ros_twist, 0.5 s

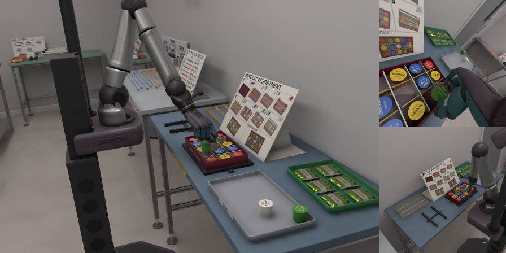R 364 -190 938, 4 0 -100, 47 -88 2, 22, tips 17 21 107, 17 71 108, 6 45 64, -10 42 58, -22 42 52. Base. Camera -21 -1389 1460, 25 91 -34, 95 -29 -7

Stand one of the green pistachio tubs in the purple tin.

twist: {linear: {x: 0.000, y: 0.001, z: -0.006}, angular: {x: 0.00, y: 0.00, z: 0.00}}
gripper: {position: 0.007}
thumb: {thumb_x: 0.000, thumb_y: 0.000, thumb_z: 0.000}
index: {index_x: 0.000, index_y: 0.000, index_z: 0.000}
middle: {middle_x: 0.000, middle_y: 0.000, middle_z: 0.000}
ring: {ring_x: 0.000, ring_y: 0.000, ring_z: 0.000}
little: {little_x: 0.000, little_y: 0.000, little_z: 0.000}
cmd_vel: {linear: {x: 0.000, y: 0.000}, angular: {z: 0.000}}
